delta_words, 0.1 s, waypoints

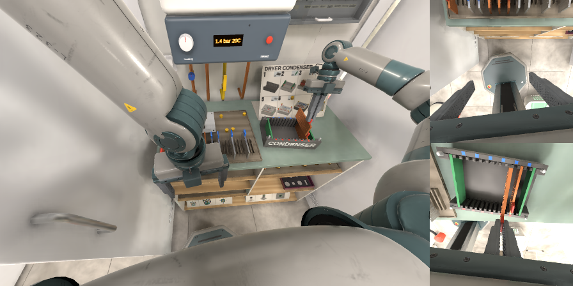R 438 461 488, -2 94 -35, 100 0 -6, 6. L -51 401 145, 0 100 0, 97 0 22, 128. Camera 634, 0 80 60, 100 0 0

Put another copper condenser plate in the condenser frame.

R down 27 away 2 cw 1 close 6 L right 0 tipaway 0
